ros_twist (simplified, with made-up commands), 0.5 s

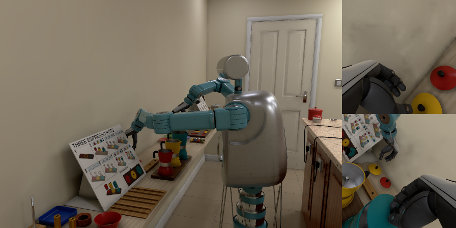R 446 -186 228, 1 0 -100, 94 34 1, 8, tips 15 35 124, 24 57 126, 6 58 125. L 665 34 114, -1 0 -100, -98 18 1, 26, tips 15 -26 125, 24 -67 125, 6 -67 126. Base. Camera -18 1403 551, 30 -94 -16, -95 -31 0

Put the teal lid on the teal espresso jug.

right_twist: {linear: {x: -0.010, y: -0.001, z: -0.004}, angular: {x: 0.00, y: 0.00, z: 0.00}}
right_gripper: {position: 0.000}
right_thumb: {thumb_x: 0.000, thumb_y: 0.000, thumb_z: 0.000}
right_index: {index_x: 0.000, index_y: 0.000, index_z: 0.000}
right_middle: {middle_x: 0.000, middle_y: 0.000, middle_z: 0.000}
left_twist: {linear: {x: 0.002, y: 0.000, z: -0.068}, angular: {x: 0.00, y: 0.00, z: 0.00}}
left_gripper: {position: 0.026}
left_thumb: {thumb_x: 0.000, thumb_y: 0.000, thumb_z: 0.000}
left_index: {index_x: 0.000, index_y: 0.000, index_z: 0.000}
left_middle: {middle_x: 0.000, middle_y: 0.000, middle_z: 0.000}
cmd_vel: {linear: {x: 0.000, y: 0.000}, angular: {z: 0.000}}
